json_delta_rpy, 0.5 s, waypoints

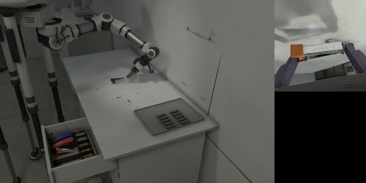R 654 191 191, -66 15 -73, -21 -98 -2, 92. Base. Camera 843 -1331 942, -8 86 -50, 100 9 0

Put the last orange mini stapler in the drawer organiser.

{"arm": {"position": {"x": -69.4, "y": -177.7, "z": 12.1}, "rotation": {"roll": -4.9, "pitch": -19.3, "yaw": -13.5}, "grip": 0.78}, "base": {"forward": -0.1, "left": -0.2, "turn_left": 0.0}}
